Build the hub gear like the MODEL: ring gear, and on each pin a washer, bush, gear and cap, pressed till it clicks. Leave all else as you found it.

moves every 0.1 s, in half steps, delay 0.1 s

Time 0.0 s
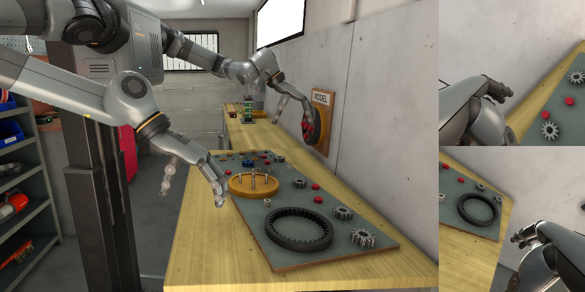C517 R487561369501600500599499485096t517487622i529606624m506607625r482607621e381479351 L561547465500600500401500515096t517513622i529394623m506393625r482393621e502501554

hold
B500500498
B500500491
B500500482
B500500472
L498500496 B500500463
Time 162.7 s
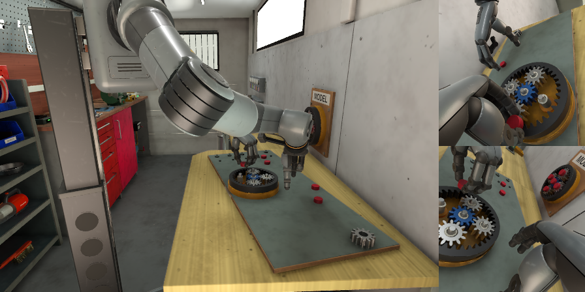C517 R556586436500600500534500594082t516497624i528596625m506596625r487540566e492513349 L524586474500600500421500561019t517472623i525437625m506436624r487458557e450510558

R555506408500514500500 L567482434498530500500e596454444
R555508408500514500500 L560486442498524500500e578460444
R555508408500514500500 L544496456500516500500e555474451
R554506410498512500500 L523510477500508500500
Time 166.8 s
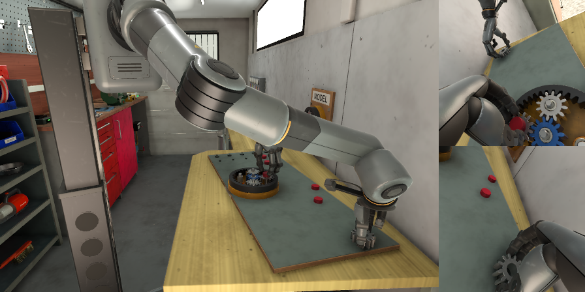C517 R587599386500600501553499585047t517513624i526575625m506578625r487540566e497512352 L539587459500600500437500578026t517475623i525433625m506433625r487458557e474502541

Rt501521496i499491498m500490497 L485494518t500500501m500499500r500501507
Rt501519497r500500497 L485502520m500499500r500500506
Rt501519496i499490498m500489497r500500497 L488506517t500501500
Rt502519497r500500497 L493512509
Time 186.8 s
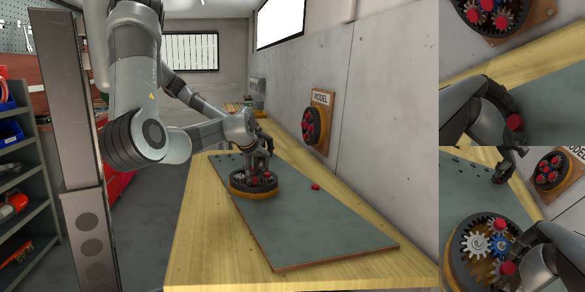C517 R528589450501600500566499575020t517526624i525563625m506562625r486543556e464531356 L551601536500600500417500444032t517477623i526429624m506429625r487460566e449521549

R500494500t500499500i500502500m500502500 Li500504500m500505500
R500490500t500498500i500503500m500503500 Lt500496500i500505500m500505500
R500484500t500497500i500503500m500503500 Lt500494500i499506500m500505500
R498480498t500498500m500503500 Lt500494500m500505500
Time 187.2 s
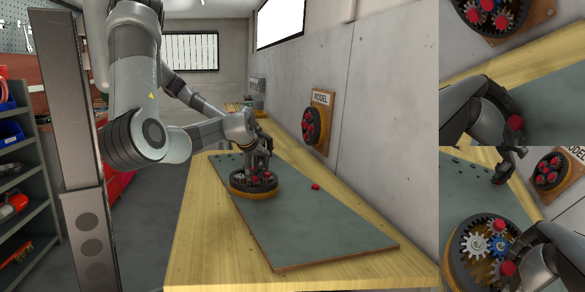C517 R528588450501600500566499575025t517524624i525566625m506565625r486543556e464531356 L551601536500600500417500444025t517476624i525434625m506435625r487460566e449521549

R491486489t500501500m500503500r500499505 Lt500499500i499505500m500501500
R486494482r500497506 Lt500494498i500502499m500502499
R486502482r500498507 Lt501487496i500504498m500505497r500500498
R488506486r500499505 Lt502481495i500506498m500507497r500500497
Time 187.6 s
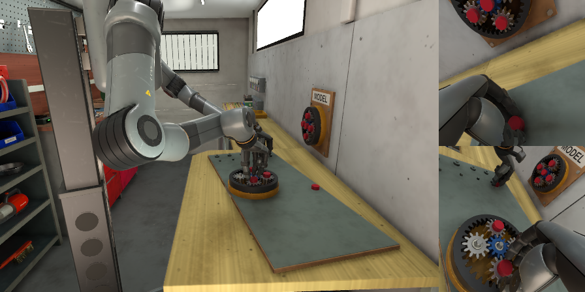C517 R527585447501600500566499575028t517524624i525568625m506568625r487541560e463529353 L551601536500600500417500444022t517476624i525437625m506437625r487460566e449521549

R493512493r500500504 Lt502482495i499508498m500508497
R498518498 Lr500500497
R498526498i500501500 Lr500500497
R498534498 L502502500t501484496i499508497
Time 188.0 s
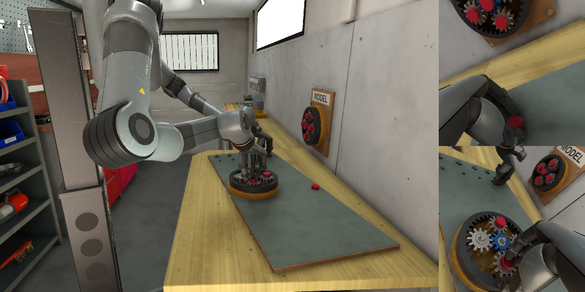C517 R525586446502600501566498575026t517524624i525567624m506568624r487540566e461528352 L551601536500600500417500444019t517473623i525437625m506437625r487459563e449521549

R497538496i500503501 Lr500500497
R495542493i500504501
R495544491i501506502m500505503
R495542491i501507502m500506503 Lr500499498
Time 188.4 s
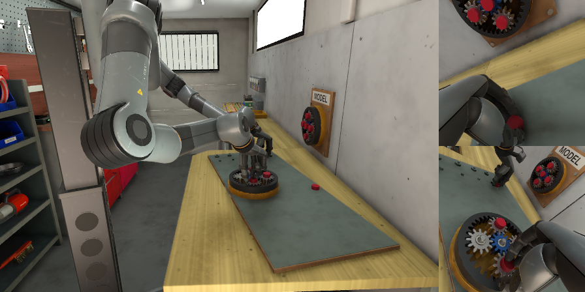C517 R526587447504600503565495575024t517524624i525564623m506565622r487540566e460529353 L550601536500600500417500444019t516473623i525437624m506437625r487459560e449521549

R495530491i501509503m500507504
R495516491m500508504
R497504492i501509503m500508504 Lt502484496r500499499
R499494496i501509502m500507503
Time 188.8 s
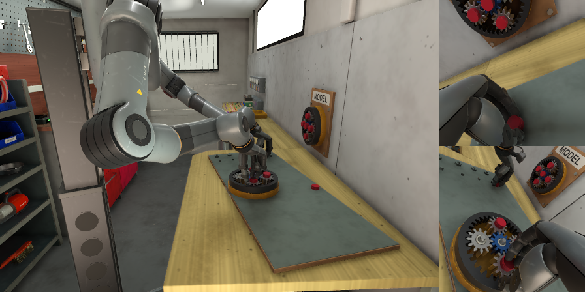C517 R525586446503600503566496575026t517524624i525566624m506567624r487540566e460528352 L550601536500600500417500444019t516473624i525438624m506438625r487458558e449522549

R500494500
Ri500501500m500502500
Ri500495499m500497498
Rm500495498
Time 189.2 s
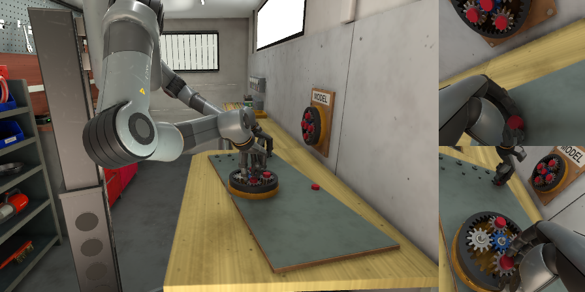C517 R525585446501600501566499575033t517524624i526575626m506573626r487540566e461528352 L551601536500600500417500444019t516473624i525438624m506438625r487458557e449521549

R500498500t500498499i500499499m500499499 L500500500
R502486500t500493500i501506500m500506500 L500486500
R508476501t500493500 L499470496
R532478504500498500500 L492452483e493484521
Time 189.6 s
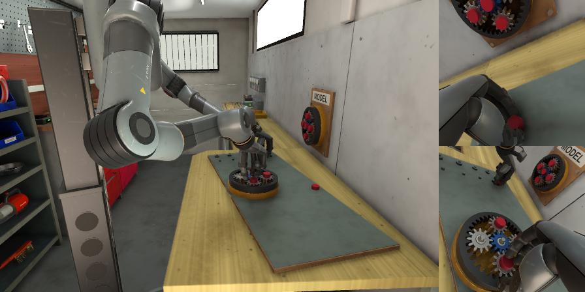C517 R525584446501600501566499575033t517522624i526572625m506572625r487540566e461528352 L551600536500600500417500444019t516473624i525438624m506438625r486458557e449521549

R559486510500496500500 L485444464e491484521
R581498515500492500500 L474456438e491496509
R593512517500488502500 L465476417500502500500e490510497
R599518517500486500500 L458488406500504500500
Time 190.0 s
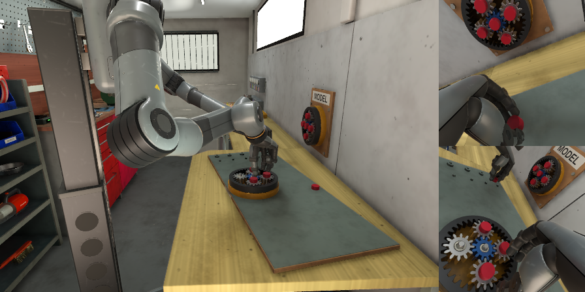C517 R536581448501600500563499578043t517517624i526576625m506577625r487540566e472528353 L547590528500600500417500444019t516473624i525438624m506438625r486458557e447519553

R599516517500486500500 L459490404500504502500
R597516517500486500500 L459492404500504502500
R597516517502486498500 L459492404
R596516519502486498500 L459492404500504500500t503483496m500508496r500499499e506520471
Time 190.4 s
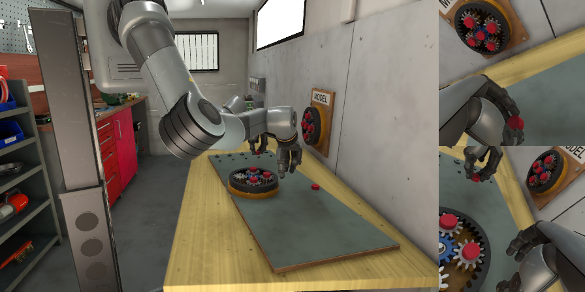C517 R557585452500600500554500584043t517517624i526576625m506577625r487540566e491526361 L538587508500600500415500447019t516473624i525438624m506438625r486458557e446524549

R595516517500486500500 L459490404500504500500e510518469
R585518515500490500500 L458490406500504502500e511520465
R569520513500492498500 L458492406500504502500e510522459
R541522508 L458492406500504500500e512522453
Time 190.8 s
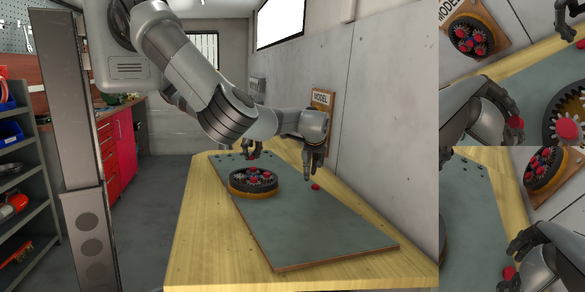C517 R578589455500600500546500589043t517517624i526576625m506577625r487540566e506523372 L529585487500600500414500449019t517473624i525438624m506438624r486457556e447528542

R516522502 L456492405500504500500e513522451
R502514500500500500500 L459492412e511520451
L467496427e508514455
L482510455
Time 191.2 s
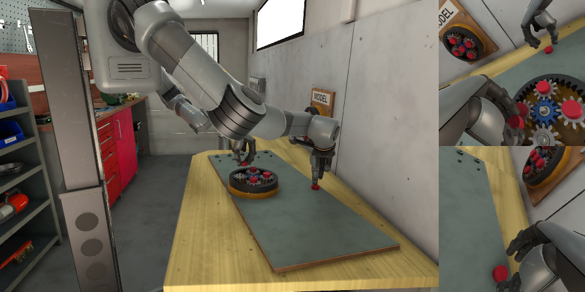C517 R583593457500600500544500590043t517517624i526576625m506577625r487540566e509523378 L520583467500600500413500451019t517473624i525437624m506438624r486457556e450533532

L491522481500502502500
L497516496
hold
L500500500
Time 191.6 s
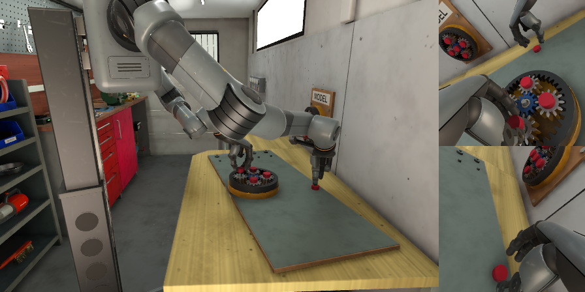C517 R583593457500600500544500590043t517517624i526576625m506577625r487540566e509523378 L518586461499600500412500452019t517473624i525437624m506438624r486457556e450534527

hold
R500502498t500503500i500497500m500497500
R500506500t500506499m500497499 L498504500
R500508502t500502500m500498500 L498508500
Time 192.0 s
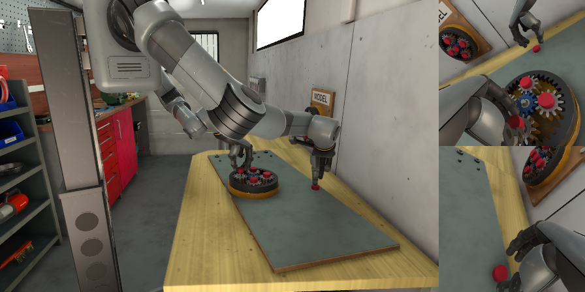C517 R583593456500600500544500590042t517518624i526576625m506576625r487540566e509523378 L518586461499600500412500452019t517473624i525437624m506438624r486457556e450534527

R498510502m500499500 L498508500
R498512500 L500508502
R498512498 L500508502
R500510500 L500510502
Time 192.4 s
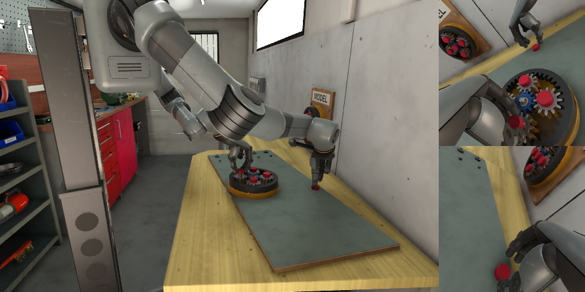C517 R583595457500600500544500590037t517520624i526573625m506574625r487540566e509523379 L517588461499600500412499452019t517473624i525437624m506438624r486457556e450534527

R500510500 L500510500
R500510500 L500510500t501484495m500507497
R500512500
R500512500 L500502500500500498500
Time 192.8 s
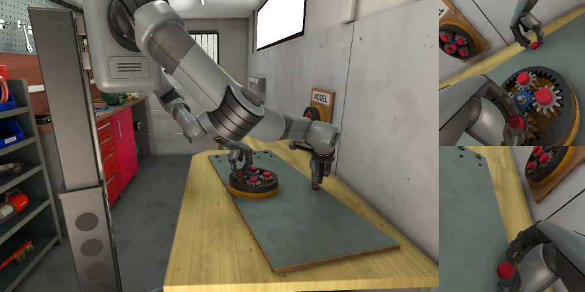C517 R583598457500600500544500590037t517520624i526573625m506574625r487540566e509524380 L517590461499600500412499452019t517473624i525437624m506438624r486457556e449535527

R500510500 L500500500
R500508500
hold
hold
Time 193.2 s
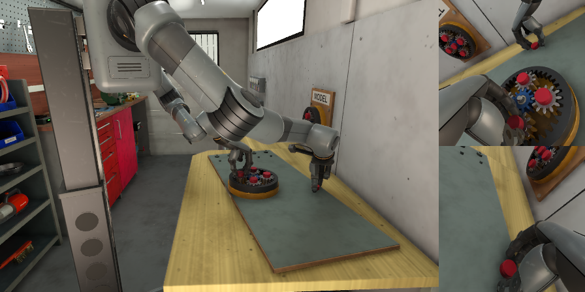C517 R583600457500600500544500590037t517520624i526573625m506574625r487540566e509524381 L518590461500600500412500452019t517473623i525437624m506438624r486457556e449535527

R500504500t500503500i500496500m500497500 L500498500t501488497i500506499m500506498
Rt500506500i499494500m500495500 Lt500496499i500502499m500502499
Rm500495500 Lt500501500i500499500m500499500
Rt500506500i499493500m500495500 L500498500t500501500m500499500
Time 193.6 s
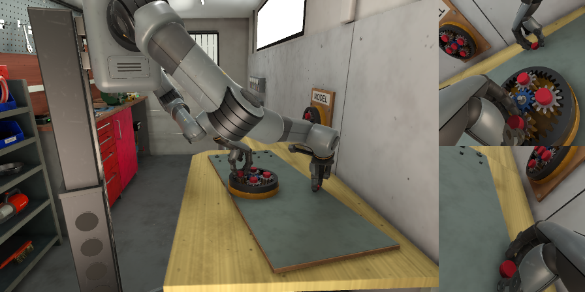C517 R583600457500600501544499590032t517522624i526571625m506570625r487540566e509524381 L517590461500600500412500452021t517473623i525437625m506437624r486457556e449535527

R498504498t500506500i499493500m500495500 L500494500t500502500i500498500m500498500
Ri499492499m500495500 L500490500t500502500i500498500m500498500
Rt500506500i499491499m500495500 L500484500t500502500i500498500
Rt500501500i499491499m500499500 L496482497t500501500i500498500m500498500r500500501
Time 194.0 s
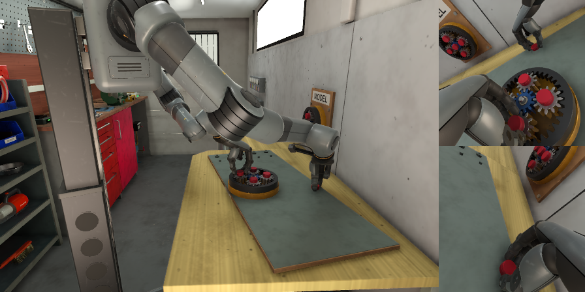C517 R583600457500600501544499590022t517527624i525566626m506565625r487540566e509524381 L517588461500600500412500452025t517476624i525434625m506434625r486457556e449535527

Rt500507498i500495499m500497499 L487486492t500499500i500498500m500498500r500502504
Rt501513496i499493497m500495497r500500497 L480494487m500498500r500501505
Rt502519494i499491496m500493496 L480502487r500501505e498502498
Ri499490497m500493497r500500497 L483506490m500499500r500501505
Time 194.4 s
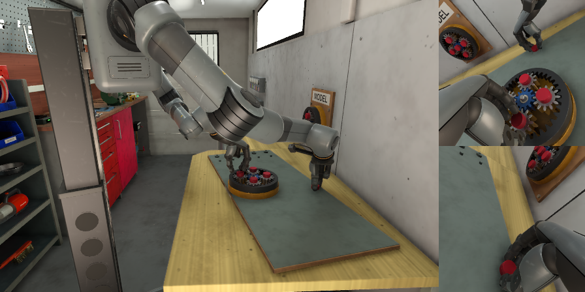C517 R583600457500600501544499590019t517529624i525565625m506564624r487540565e509524381 L514586459500600500412500452027t517475624i525432625m506432625r487458560e448535527

Ri499489497r500500497 L491512495r500501505
Ri499488497m500492498 L498518498r500501504
Rr500500497 L500524500i500499500
L498532500
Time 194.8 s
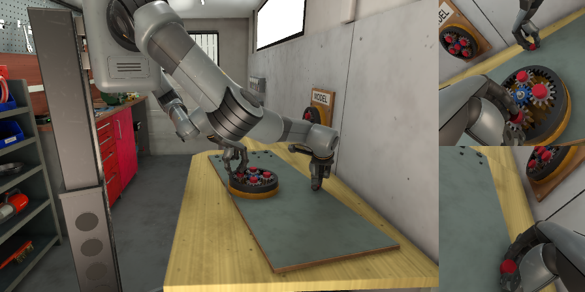C517 R583600457500600501544499590019t517530623i525565625m506564625r487540561e509524381 L513587458501600500413501452026t517475624i525433624m506433624r487459566e448536526

Rm500492497r500501497 L498536500i500497501
L498540500m500497502
L496542499i500495502m500496503
Ri499489497r500501498 Lm500494503
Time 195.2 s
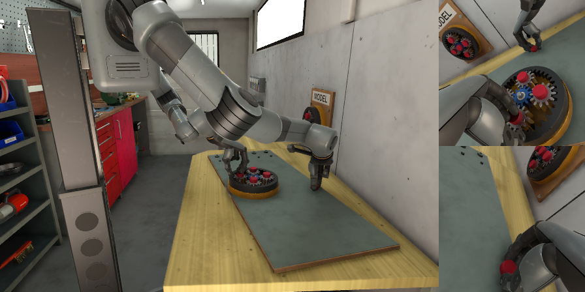C517 R583600457501600500544499590019t517529623i525565625m506564625r487541558e508524381 L513588458504600501413504451024t517475624i525435623m506435622r487459566e448536526

L496528499i501493503m500494504
L496516499m500493504
L498504500i501493503m500493504
L500494500e505496505
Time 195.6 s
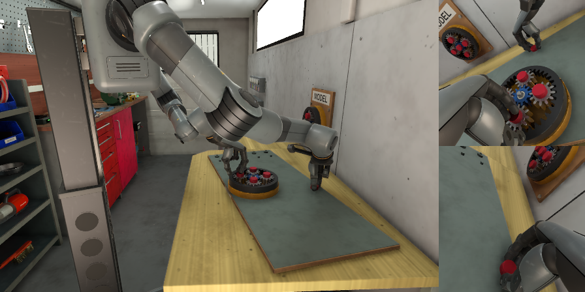C517 R583600457500600501544499590019t517529623i525565625m506563625r486542556e508524381 L512587458503600501413503451027t517475624i525432625m506432624r487459566e447536526

L502494502
Li500501499m500499500
Li500503498m500503498
Li500504499m500504498
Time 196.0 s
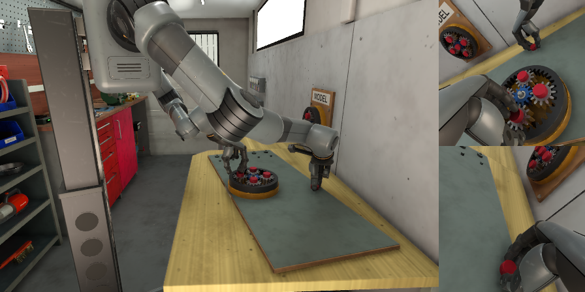C517 R583600457500600501544499590019t517529623i525564625m506563625r486542556e508525380 L512586458500600500412500452031t517475624i526429626m506428627r487459566e448536527

R503502496 L502498498
R502490498 L502488500i500501500
R500476498 L499476504
R488454502 L491470523500504500500
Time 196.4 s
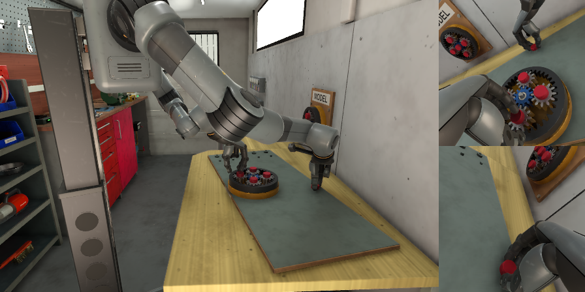C517 R583599457500600500544500590019t517529623i525565625m506563625r486542556e508524380 L513584458500600500412500452028t517475624i525431625m506431625r487459566e448535527

R469442504500502500500 L480470544500510500500
R441450506500508500500 L471478565500520500500
R416468507500514500500 L467486580500528500500e458460599
R404480509500518500500 L466492584500530500500e452446604
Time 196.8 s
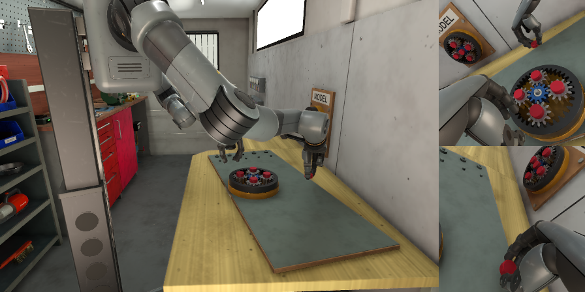C517 R574588457500600500548500588019t517529623i525565625m506563625r486542556e505523372 L508579469500600500408500461028t517475624i525431625m506431625r487459566e444533537

R402486511500520500500 L467492580500530500500e447440596
R402488511500520500500 L470496571500526502500e447442580
R402488507500522500500 L474502559500520502500e454450560
R402486507500522500500 L485512536500512500500
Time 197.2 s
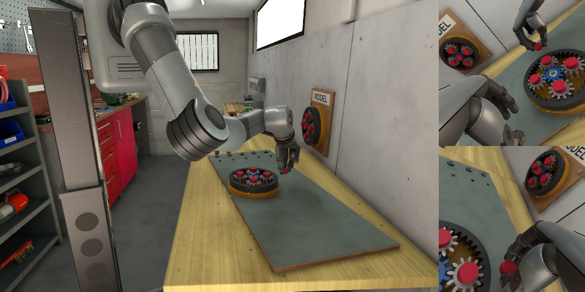C517 R553585459501600500560499580019t517529623i525565625m506563625r486542556e490529365 L502578485500600500402500481028t517475624i525431625m506431625r487459566e433521558

R404488507500520500500 L494520517
R414490509500516500500 L499514506
R428498506500512502500 L500506500
R455510504
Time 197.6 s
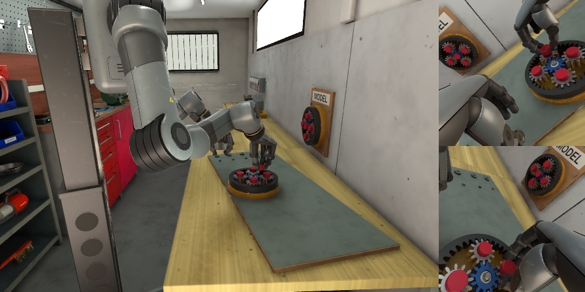C517 R533582461501600501571499571019t517529623i525565625m506563625r486542556e474535364 L500580489500600500401500485028t517475624i525431625m506431625r487459566e428517562

R480520501
R496516501
hold
hold
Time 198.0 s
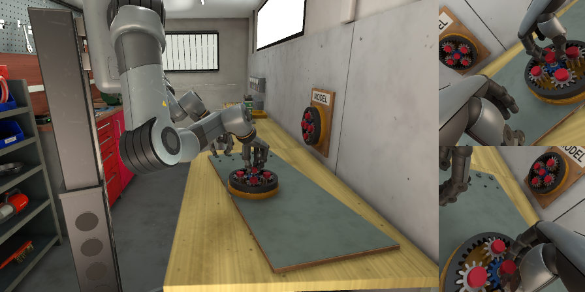C517 R529585461500600501572499569019t517529623i525565625m506563625r486542556e469536364 L500581489500600500401500485028t517475624i525431625m506431625r487459566e428517562

hold
hold
R498504500
R498508500
R498510500
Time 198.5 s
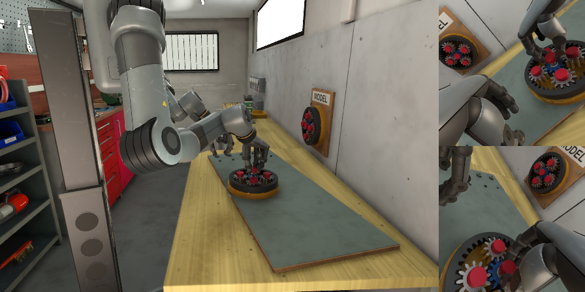C517 R529585461500600501572499570019t517529623i525565625m506563625r486542556e469536364 L500581489500600500401500485028t517475624i525431625m506431625r487459566e428517562

R500508500
R502508500
R502508500
R500510500
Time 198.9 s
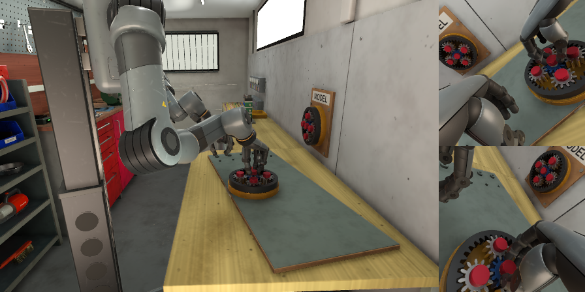C517 R529587461500600501572499570019t517529623i525565625m506563625r486542556e469537365 L500581489500600500401500485028t517475624i525431625m506431625r487459566e428517562

R500510500
hold
R498502500
hold
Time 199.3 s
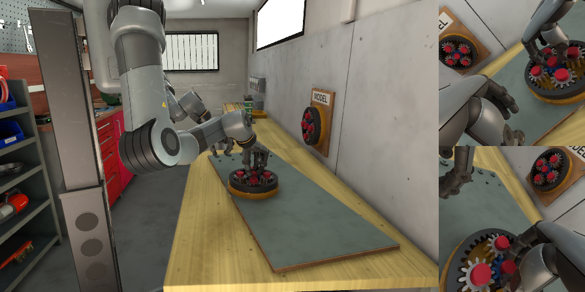C517 R529589461500600501572499570019t517529623i525565625m506563625r486542556e468537365 L500581489500600500401500485028t517475624i525431625m506431625r487459566e428517562

hold
R500500500t502512497i499492498m500494498
R500498500t501504499i500497499m500498499
Rt500499500i500501500m500501500
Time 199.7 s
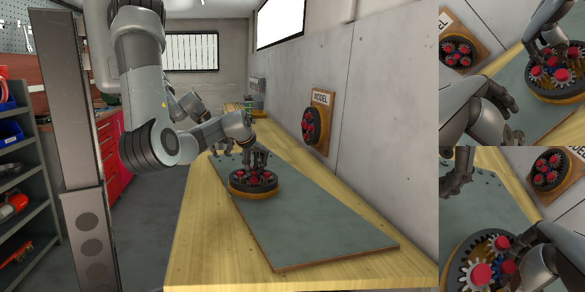C517 R529589461500600501572499570019t517529624i525565625m506563625r486542556e468537365 L500581489500600500401500485028t517475624i525431625m506431625r487459566e428517562

Rt500499500i500501500m500501500
R500494500t500499500i500502500m500502500
R500490498t500498500i500502500m500502500
R498484498t500497500i500503500m500503500
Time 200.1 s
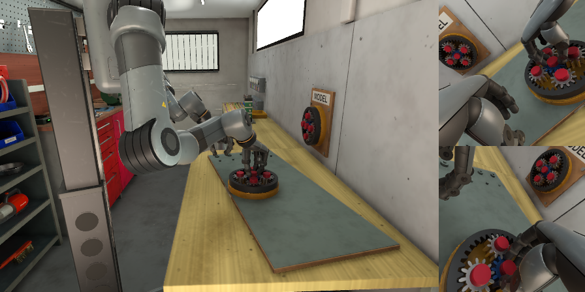C517 R529588461500600501572499570023t517527624i525567625m506566625r486542556e468537365 L500581489500600500401500485028t517475624i525431625m506431625r487459566e428517562

R497482496
R491486491t500499500m500502500r500499503
R484494486i500500499r500498506
R484500486t500501500r500498507
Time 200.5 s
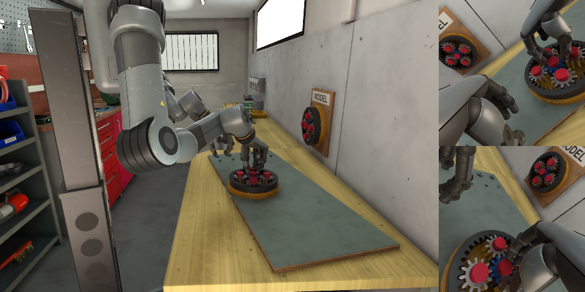C517 R528585459500600501572500570028t517524624i526569625m506568625r487542558e468536363 L500581489500600500401500485028t517475624i525431625m506431625r487459566e428517562

R488506486r500499506
R493512491r500500504
R496518497r500500503
R498524500
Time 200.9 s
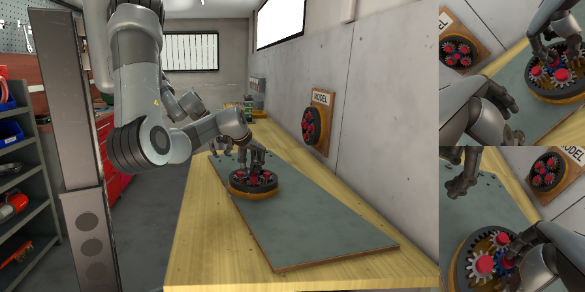C517 R526586457501600501572499570027t517525624i525569624m506568624r487540565e465535361 L500581489500600500401500485028t517475624i525431625m506431625r487459566e428517562

R498532498
R497538496
R495542495m500503502
R495544493i500504502m500505502
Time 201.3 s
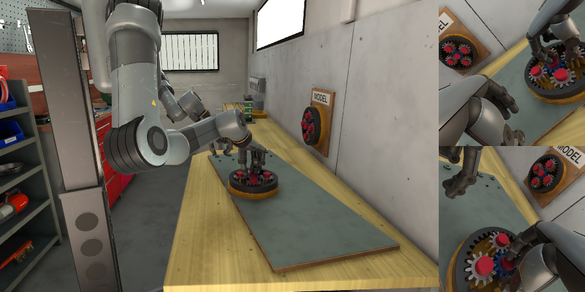C517 R526587458503600503572496570024t517525624i525566623m506565623r487540566e464535361 L499580489500600500401500485028t517475624i525431625m506431625r487459566e428517562

R495542493i500505503m500506503
R493530493i500506503m500507503
R493516493491500507500i501507504m500508504
R497504496
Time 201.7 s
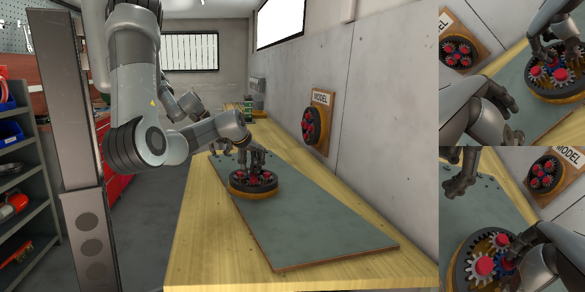C517 R526586458503600503572496569025t517525624i525567624m506567624r487540566e464535361 L499581489500600500401500485028t517475624i525431625m506431625r487459566e428517562

R498496498i500506502m500506503
R500496500
Ri500504500
Ri500498499m500501500
